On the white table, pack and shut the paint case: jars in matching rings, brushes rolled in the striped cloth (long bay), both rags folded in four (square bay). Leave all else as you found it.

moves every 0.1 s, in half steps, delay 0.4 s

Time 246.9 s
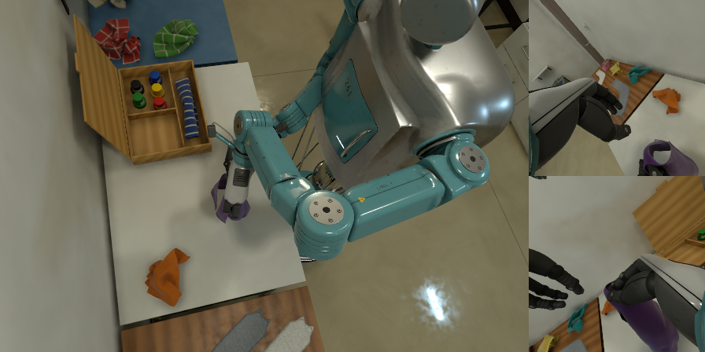C567 R506732347477535409407520531000t515540625i522550625m504547625e579731442 L506722322485599503510499600034t515478624i521429625m504429625e545649289

R486480503528498506500 L515510473508516524500e542518446
R482478502526496506500 L516514474508516524500e552538438
R482478502526496504500 L516516474508516524500e558546439
R481478504528498504500 L515518473508518524500e565546442
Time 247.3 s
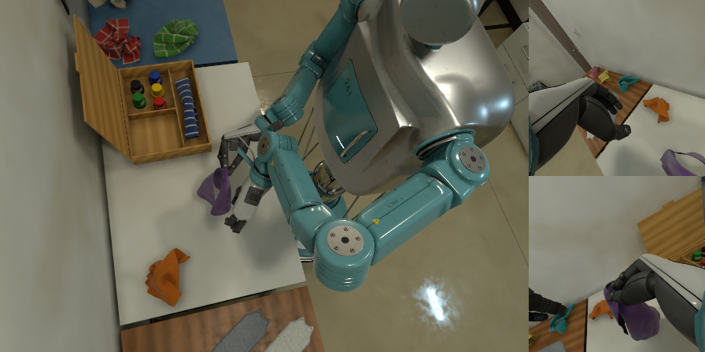C567 R502728349477551417406510532000t515540625i522550625m504547624e566729444 L508724317468594510522498597034t515478624i521429625m504429625e552649278

R482478502528498506500 L514518475508518524500e570546447
R481478499528498506500 L515518478508516524500e571546454
R483480500528496506500 L514520480510516525500e573542462
R483480500528496506500 L512522481510516525500e578544466
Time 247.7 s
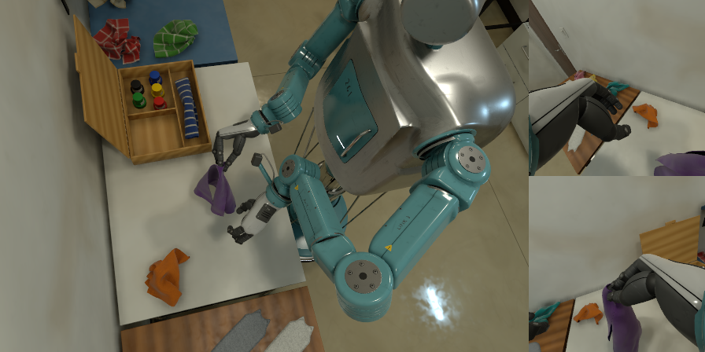C567 R499725350477563426405502531000t514540625i522550625m504547625e557726440 L511726312456588519533497594034t515478624i521429625m504429625e564657266

R483480500526498506500 L510524485510516525500e575540471
R484480498526500504500 L509524487510516525500e571536478
R484480496526502504500 L509524488512516524500e566530485
R484480496525502503500 L508526490516514521500e564530488
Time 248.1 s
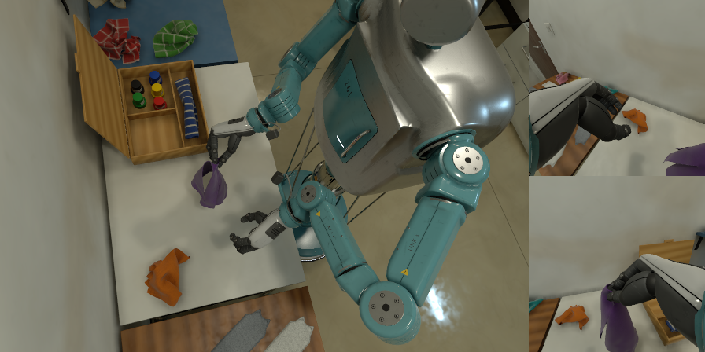C567 R494721351475577441405490528000t514541625i522550625m504547624e549723434 L513731308443576531546498589034t515478624i521429625m504429625e579666257

R487480495525504503500 L507526492518514520500e565532493
R491484496520504503500 L506524496516514519500e565542499
R491486495516504502500 L504520500513512516500e566550506
R491488496515502501500e477476482 L503520499512510513500e566554512
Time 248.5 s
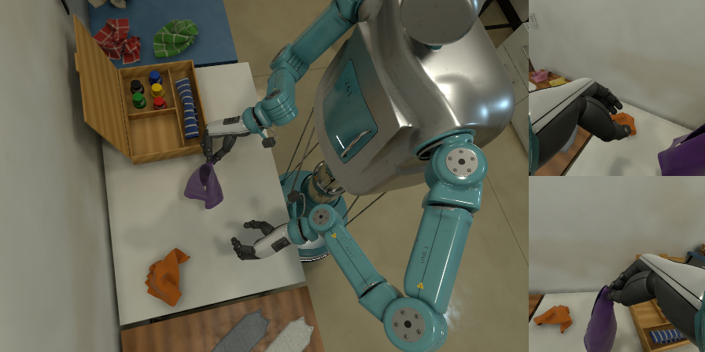C567 R491717351472585455405483527000t514541625i522550625m504547624e543718428 L515735307437564543555498584034t515478624i521429625m504429625e593673253

R491488496516502502500e471470487 L502520501512508513500e567558521
R493490497516504502500e469470486 L501520503512508513500e568564530
R493490495516504502500e470470484 L502520501512508513500e570568540
R492488493516502502500e470466482 L502522501513510516500e577580557
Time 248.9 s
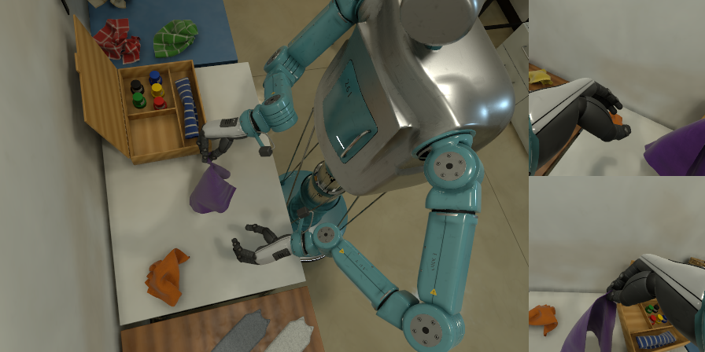C567 R489714350470590468406478526000t514541625i522550625m504547624e538713422 L515740307434551556563496577034t515478624i521429625m504429625e607683254

R490484492518504503500e467458479 L501526503514512518500e581596585
R488484491523504502500e466452476 L499530502516512519500e580610621
R488484491525504503500e470450473 L501534498516512519500e563616659
R488484491525504503500e472448472 L506540496517512517500e530602668
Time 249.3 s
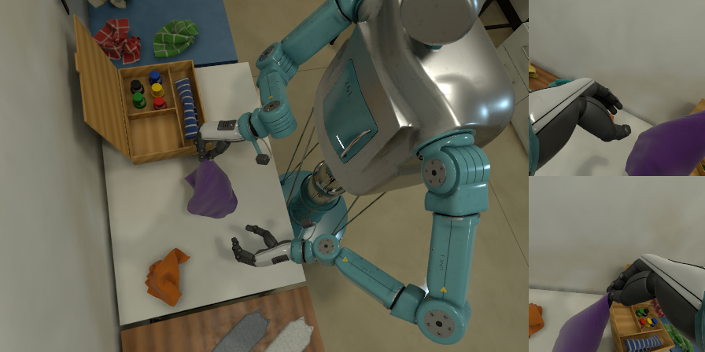C567 R487712350468593480407473526000t514541625i522550625m504547624e532707419 L515743308434538565569497572034t515478624i521429625m504429625e621697262

R488482491523504502500e489464468 L506538500519514518500e494574637
R488484493521504502500e510488463 L502530505516512519500e473544588
R492488493516504502500e521502467 L498518506513510516500e469524548
R495494496510502502500e515504478 L499510504509506510500e478512524
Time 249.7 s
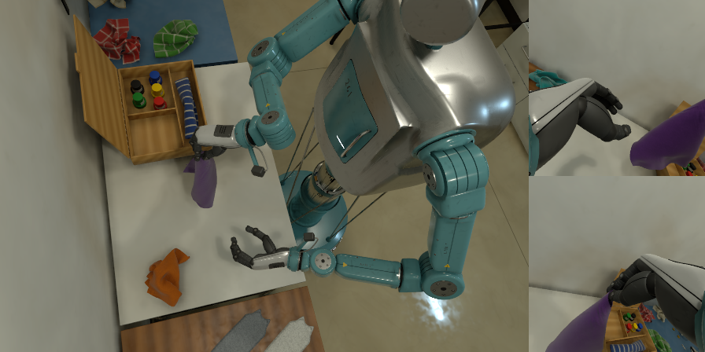C567 R485708348465594498409466523000t514541625i522550625m504547624e525696414 L516751308437522575576497565034t515478624i521429625m504429625e634719291

L499504502
R500500500502500501500
R500500500
hold
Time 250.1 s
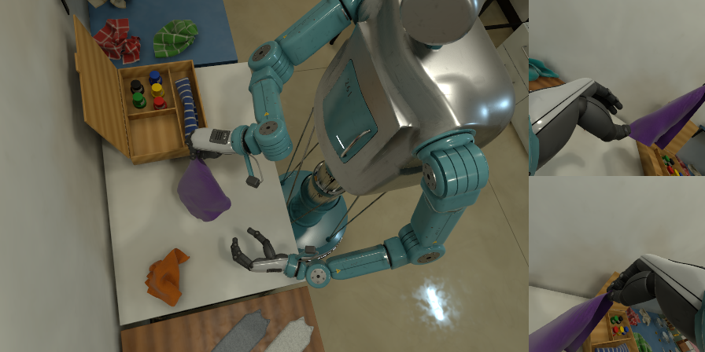C567 R483706348464593508409463522000t514541625i522550625m504547624e528695407 L517754309441509580580500560034t515478624i521429625m504429625e628726304

hold
hold
hold
hold
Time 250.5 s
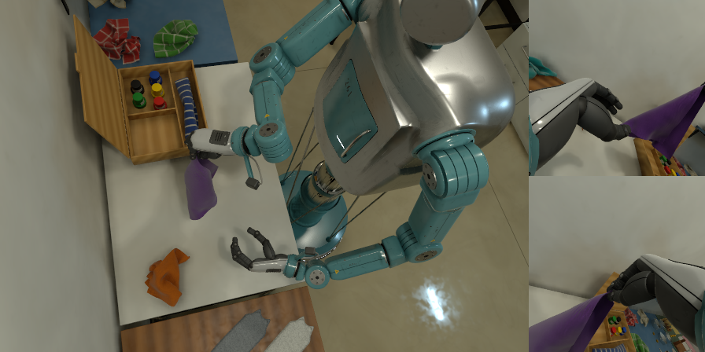C567 R483706348464593509410463522000t514541625i522550625m504547624e528695407 L516754309441509580580500560034t515478624i521429625m504429625e628726305

hold
hold
hold
hold
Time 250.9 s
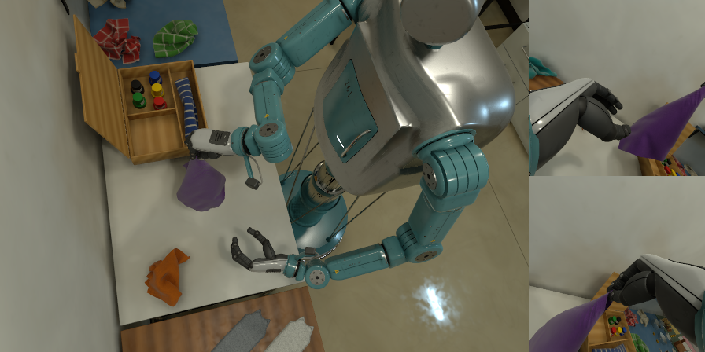C567 R483706348464593509410463522000t514541625i522550625m504547624e528695407 L516754309441509580580500560034t515478624i521429625m504429625e628726305

hold
hold
hold
hold
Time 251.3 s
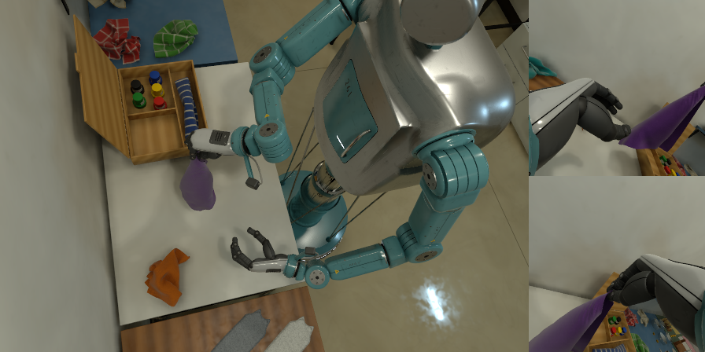C567 R483706348464593509410463522000t514541625i522550625m504547624e528695407 L516754309441509580580500560034t515478624i521429625m504429625e628726305

hold
hold
hold
hold
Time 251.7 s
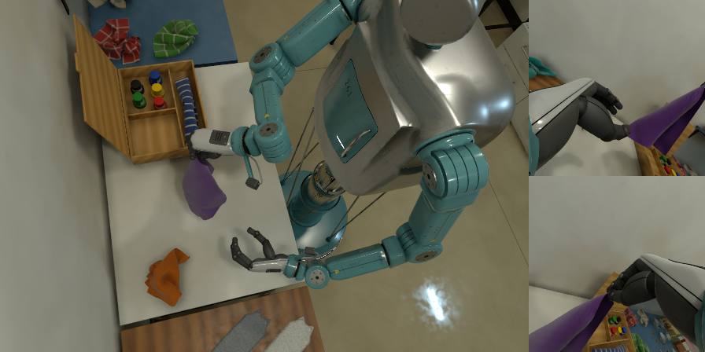C567 R483706348464593509410463522000t514541625i522550625m504547624e528695407 L516754309441509580580500560034t515478624i521429625m504429625e628726305

hold
hold
hold
hold
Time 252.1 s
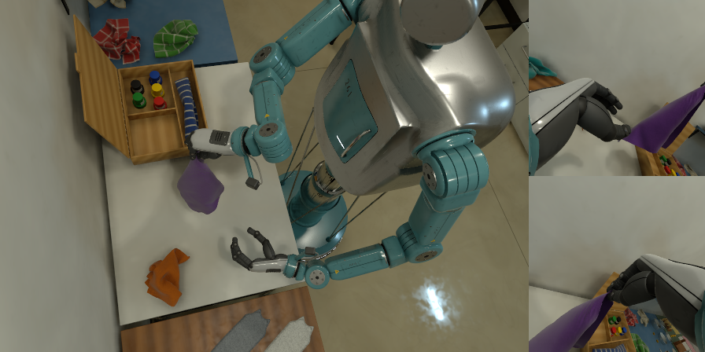C567 R483706348464593509410463522000t514541625i522550625m504547624e528695407 L516754309441509580580500560034t515478624i521429625m504429625e628726305

hold
hold
hold
hold
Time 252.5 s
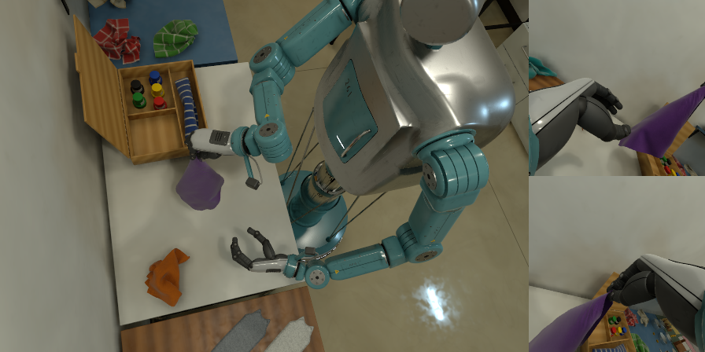C567 R483706348464593509410463522000t514541625i522550625m504547624e528695407 L516754309441509580580500560034t515478624i521429625m504429625e628726305

hold
hold
hold
hold
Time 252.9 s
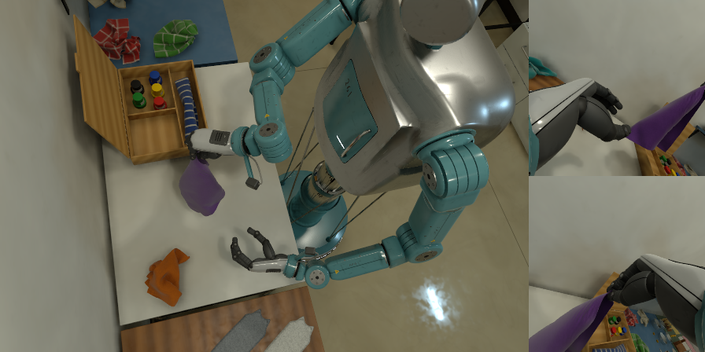C567 R483706348464593509410463522000t514541625i522550625m504547624e528695407 L516754309441509580580500560034t515478624i521429625m504429625e628726305

hold
hold
hold
hold
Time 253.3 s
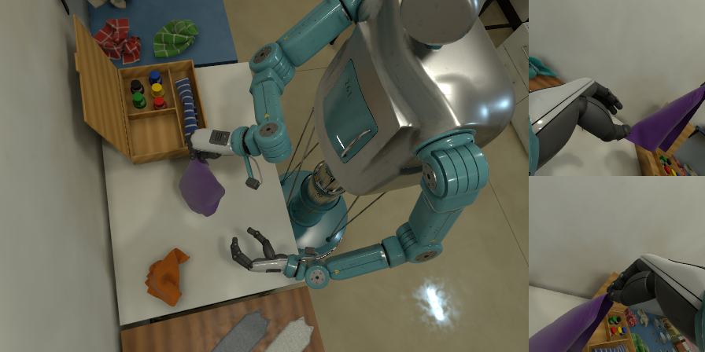C567 R483706348464593509410463522000t514541625i522550625m504547624e528695407 L516754309441509580580500560034t515478624i521429625m504429625e628726305

hold
hold
hold
hold
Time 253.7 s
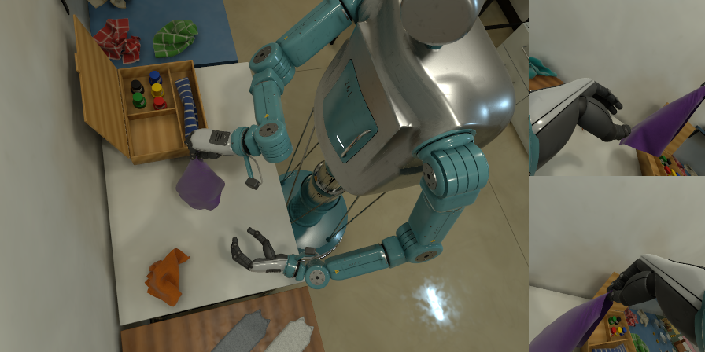C567 R483706348464593509410463522000t514541625i522550625m504547624e528695407 L516754309441509580580500560034t515478624i521429625m504429625e628726305

hold
hold
hold
hold
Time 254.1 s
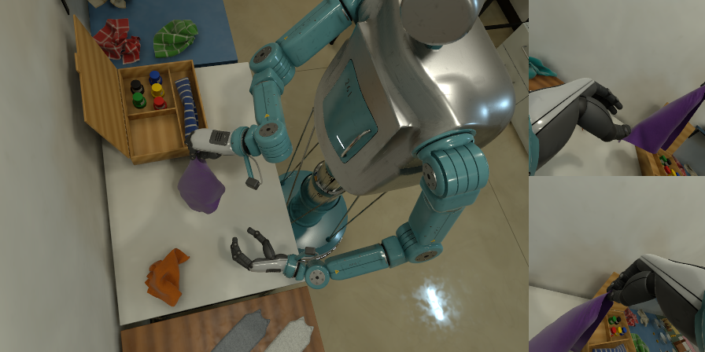C567 R483706348464593509410463522000t514541625i522550625m504547624e528695407 L516754309441509580580500560034t515478624i521429625m504429625e628726305

hold
hold
hold
hold
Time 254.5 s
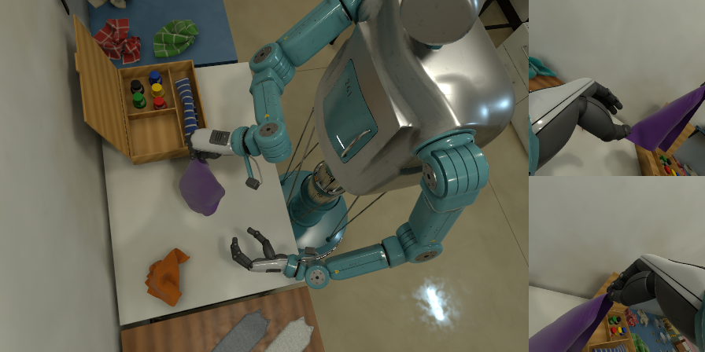C567 R483706348464593509410463522000t514541625i522550625m504547624e528695407 L516754309441509580580500560034t515478624i521429625m504429625e628726305

hold
hold
hold
hold
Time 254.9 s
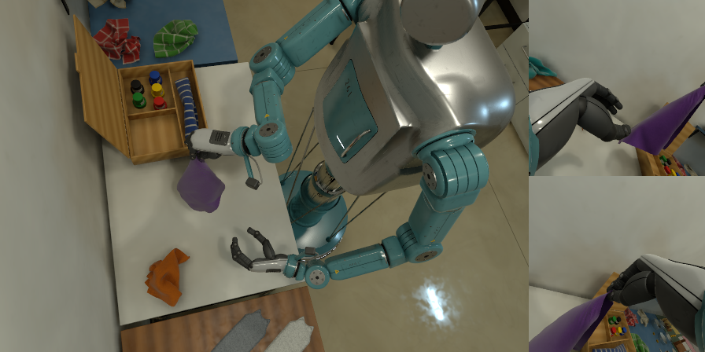C567 R483706348464593509410463522000t514541625i522550625m504547624e528695407 L516754309441509580580500560034t515478624i521429625m504429625e628726305

hold
hold
hold
hold
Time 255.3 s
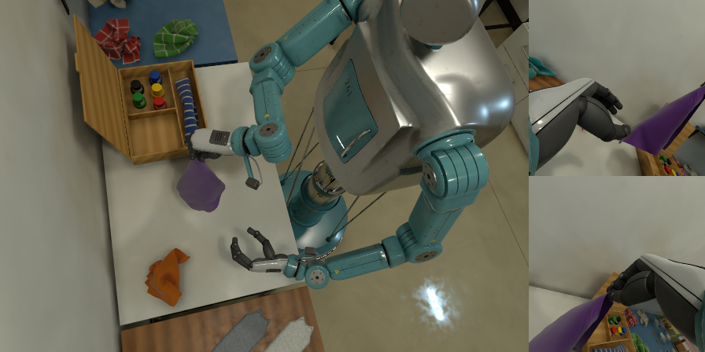C567 R483706348464593509410463522000t514541625i522550625m504547624e528695407 L516754309441509580580500560034t515478624i521429625m504429625e628726305

hold
hold
hold
hold
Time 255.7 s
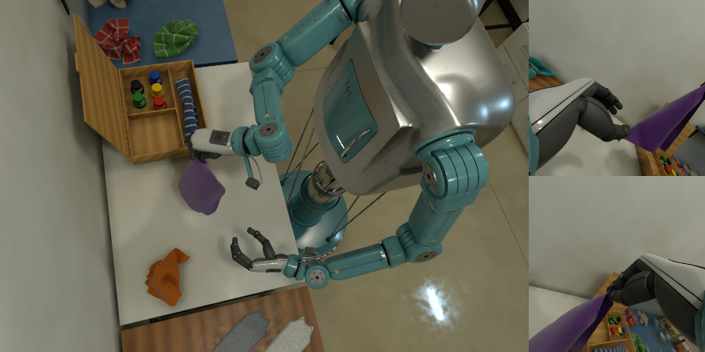C567 R483706348464593509410463522000t514541625i522550625m504547624e528695407 L516754309441509580580500560034t515478624i521429625m504429625e628726305

hold
hold
hold
hold
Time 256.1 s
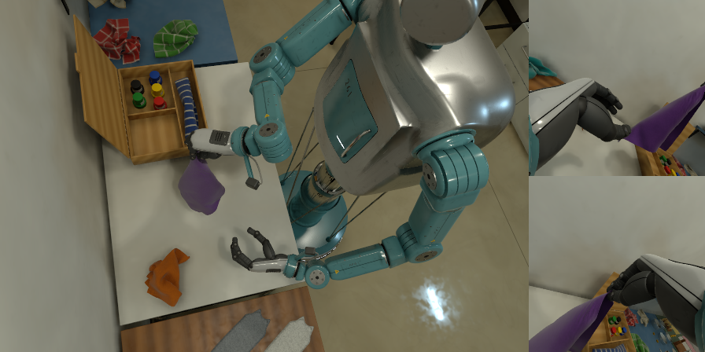C567 R483706348464593509410463522000t514541625i522550625m504547624e528695407 L516754309441509580580500560034t515478624i521429625m504429625e628726305

hold
hold
hold
hold
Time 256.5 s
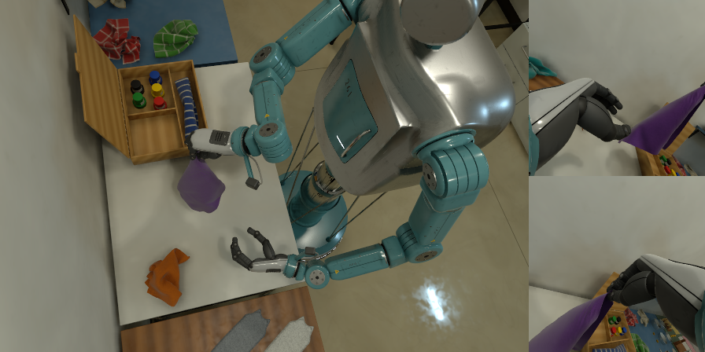C567 R483706348464593509410463522000t514541625i522550625m504547624e528695407 L516754309441509580580500560034t515478624i521429625m504429625e628726305

hold
hold
hold
hold
hold
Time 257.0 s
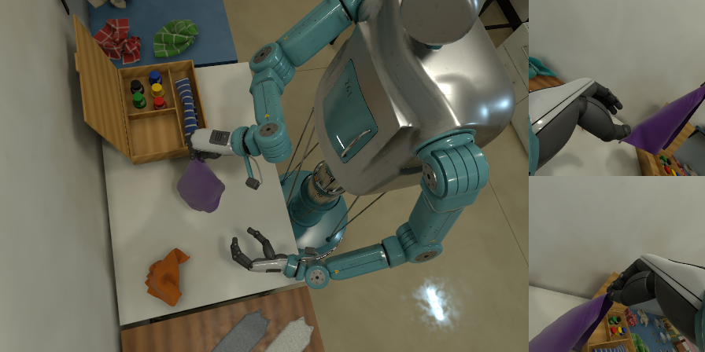C567 R483706348464593509410463522000t514541625i522550625m504547624e528695407 L516754309441509580580500560034t515478624i521429625m504429625e628726305

hold
hold
hold
R500500500505498498500
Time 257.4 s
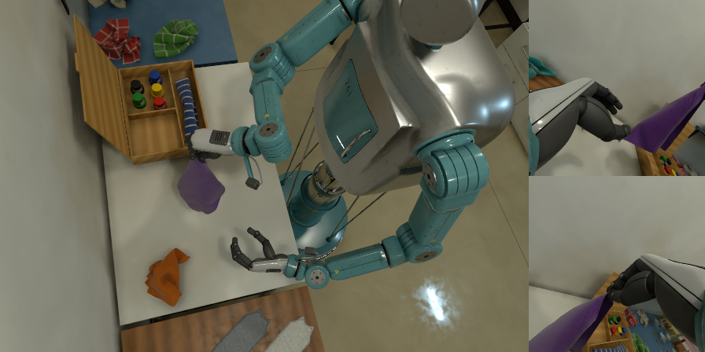C567 R483706348464593509410463522000t514541625i522550625m504547624e528695407 L516754309441509580580500560034t515478624i521429625m504429625e628726305

R500502500512494496500
R502504501517490494500
R502506501521488491500e502498494
R502506501523488492500
R502508501523488492500
